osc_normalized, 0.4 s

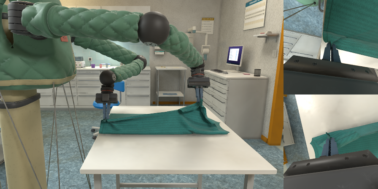R 865 -89 975, 0 -46 -89, -100 1 0, 3. L 378 -115 892, -1 -39 -92, 100 0 0, 5. Base. Camera 562 -1174 1228, 0 98 -20, 100 0 0

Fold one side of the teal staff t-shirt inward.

[0.000, 0.283, -0.111, -0.184, 0.003, -0.002, 1.00, 0.000, 0.129, -0.037, -0.160, -0.008, 0.000, 0.89, 0.000, 0.000, 0.000]
